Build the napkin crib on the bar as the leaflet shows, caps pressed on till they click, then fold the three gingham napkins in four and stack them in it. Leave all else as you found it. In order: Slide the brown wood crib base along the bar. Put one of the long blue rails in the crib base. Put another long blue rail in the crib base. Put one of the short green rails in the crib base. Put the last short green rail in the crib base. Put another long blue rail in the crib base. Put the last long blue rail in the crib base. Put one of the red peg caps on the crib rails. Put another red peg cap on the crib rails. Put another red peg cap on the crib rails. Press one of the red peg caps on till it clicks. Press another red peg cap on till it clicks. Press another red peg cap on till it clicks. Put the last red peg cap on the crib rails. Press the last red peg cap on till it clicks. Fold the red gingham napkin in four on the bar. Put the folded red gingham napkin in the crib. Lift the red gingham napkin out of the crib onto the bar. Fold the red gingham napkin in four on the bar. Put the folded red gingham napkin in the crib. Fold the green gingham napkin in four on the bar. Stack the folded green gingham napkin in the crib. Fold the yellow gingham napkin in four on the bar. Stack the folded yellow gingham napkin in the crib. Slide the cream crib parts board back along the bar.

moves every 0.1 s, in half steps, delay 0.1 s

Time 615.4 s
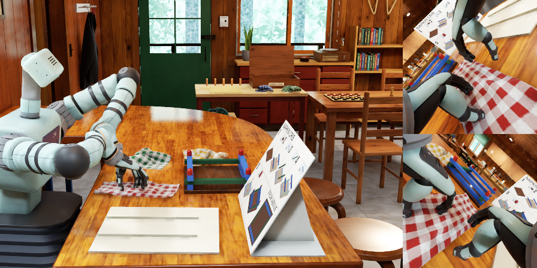C513 R440636653503599510597495525056t513505604i518574605m504574606e406587569 L433643676499600495404500527045t512490605i517432605m504432605e418558745

L491502495
L489502495
L487504492
L485504490
L485504490
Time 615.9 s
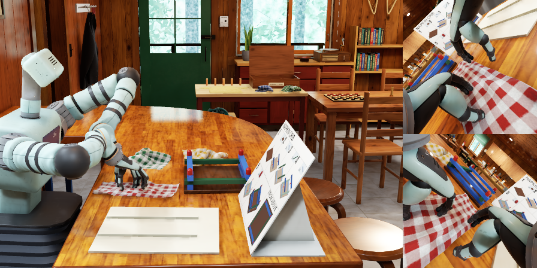C513 R440636654503599510597495525056t513505604i518574605m504574606e406587569 L432643675499600496404500527046t512490605i517432605m503431605e418557744

L485502490
L485504490
L485504490m500501500
L485504492
L487504494
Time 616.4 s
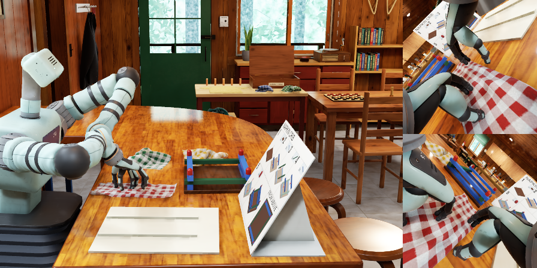C513 R440636654503599510597495525056t513505604i518574605m504574606e406587569 L430643672499600496404500527046t512490605i517432605m503431605e418557741

L489504495t501501499
hold
hold
hold
R493500507500502500500t500499500i500501500m500501500 L494494499t500505501i500494500m500494501
R491500509500504502500 L498484502t500506501m500493501
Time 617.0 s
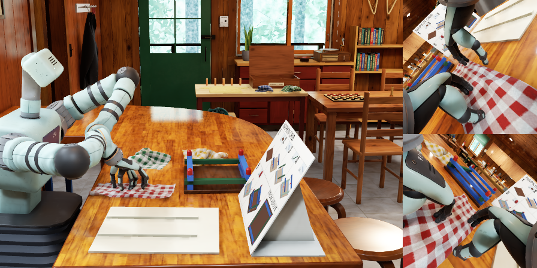C513 R440636654503599510597495525056t513505604i518574605m504574606e406587569 L429643672499600496404500527046t513490604i517432605m503431605e418557739

R488500513500504502500 L505478507498500500500m500494500
R488500517500506502500 L513476512496500499500t500502500m500498500
R488502517500506502500 L520482517496502499500
R488506517502506502500 L526492519494502499500
R490510515500504502500 L530500520494500499500
